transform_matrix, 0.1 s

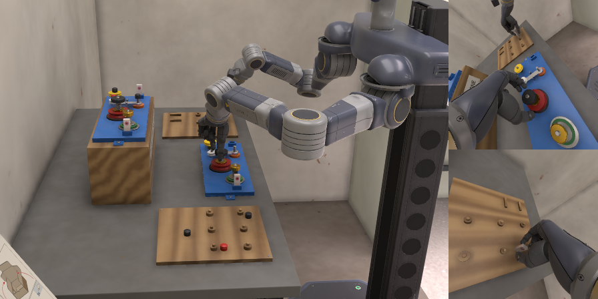R 430 -387 30, 0 0 -100, 82 -57 0, 10, tips 15 30 124, 15 64 125, 7 44 74, -10 40 66, -22 39 60. L 469 16 58, 2 -1 -100, -8 100 -1, 56, tips 15 -9 124, 24 -80 125, 6 -79 126, -10 -41 63, -21 -39 59. Base. Camera 589 1461 693, -9 -91 -40, -100 9 2
right matrix: 0.567 0.824 0.001 0.430 0.824 -0.567 0.000 -0.387 0.000 0.001 -1.000 0.030; gripper: 0.010; thumb: 0.015 0.030 0.124; index: 0.015 0.064 0.125; middle: 0.007 0.044 0.074; ring: -0.010 0.040 0.066; little: -0.022 0.039 0.060
left matrix: -0.997 -0.080 0.022 0.469 -0.080 0.997 -0.012 0.016 -0.021 -0.013 -1.000 0.058; gripper: 0.056; thumb: 0.015 -0.009 0.124; index: 0.024 -0.080 0.125; middle: 0.006 -0.079 0.126; ring: -0.010 -0.041 0.063; little: -0.021 -0.039 0.059
base: 0.000 0.000 0.000

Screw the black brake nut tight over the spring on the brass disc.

right matrix: 0.567 0.824 0.000 0.430 0.824 -0.567 0.000 -0.387 0.000 0.000 -1.000 0.030; thumb: 0.015 0.030 0.125
left matrix: -0.993 -0.115 0.015 0.470 -0.115 0.993 -0.004 0.016 -0.014 -0.006 -1.000 0.057; gripper: 0.051; thumb: 0.015 -0.014 0.124; middle: 0.006 -0.080 0.126; ring: -0.010 -0.041 0.064
